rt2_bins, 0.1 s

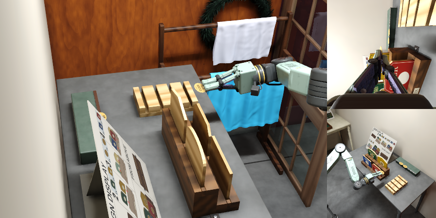R 774 80 151, 86 50 -14, -12 -7 -99, 0. Base. Camera 563 1281 1006, 22 -76 -62, -95 -30 2

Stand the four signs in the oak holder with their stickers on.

0 117 141 122 129 125 128 254 128 128 128
